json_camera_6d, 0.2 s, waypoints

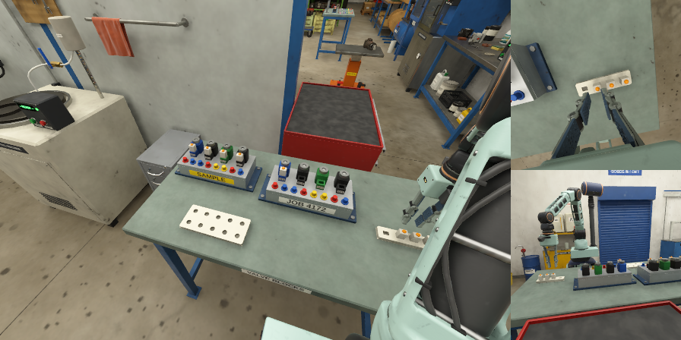R 471 145 611, 0 73 69, 96 20 -21, 27. Base. Head 17 44. Camera 641, 0 -72 -69
{"arm": {"position": [0.471, 0.145, 0.611], "rotation": [0.290, -0.657, 0.696, 0.957, 0.203, -0.207], "gripper": 0.027}, "base": [0.000, 0.000, 0.000], "head": [0.292, 0.763]}

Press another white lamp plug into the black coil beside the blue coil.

{"arm": {"position": [0.473, 0.162, 0.625], "rotation": [0.290, -0.659, 0.694, 0.957, 0.198, -0.212], "gripper": 0.027}, "base": [0.000, 0.000, 0.000], "head": [0.292, 0.763]}
